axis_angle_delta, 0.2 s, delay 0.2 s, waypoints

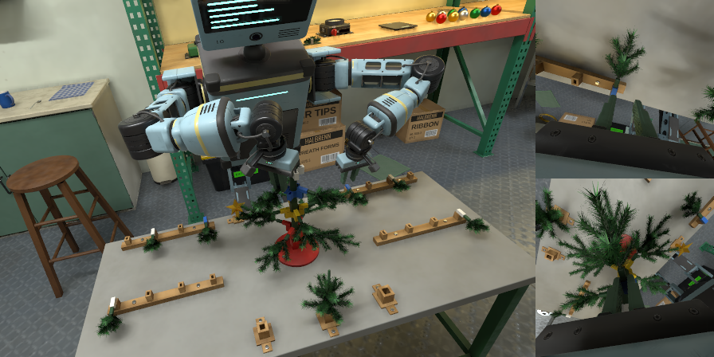R 469 -37 298, -19 13 -97, -69 -72 4, 11. L 267 264 114, -26 -3 -97, 9 -100 0, 30. Base. Camera 1113 -186 769, -82 15 -56, 24 97 -9

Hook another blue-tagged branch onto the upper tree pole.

right position: -0.1 1.1 -0.4; rotation: 0.34 -0.33 -0.88 0.4; gripper: 0.0
left position: -2.2 1.9 -3.4; rotation: 0.06 0.03 -1.00 4.9
base: -0.1 0.0 0.0
